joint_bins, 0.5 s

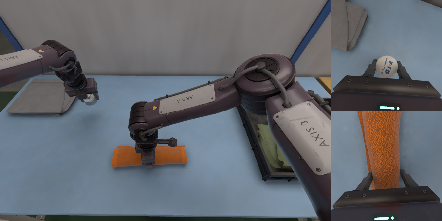R joints 93 -4 -121 86 -59 0 87, 430 65 19, 9 1 -100, -99 -6 -9, 78. L joints 100 39 -121 64 -56 5 -48, 671 351 115, 31 8 -95, 23 -97 0, 54. Torso joints 759. Base. Head 0 49. Camera 135 3 647, 66 0 -76, 0 -100 0

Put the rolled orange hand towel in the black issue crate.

128 127 127 128 129 125 129 168 139 135 127 155 122 120 143 118 128 128 128 128 128 128
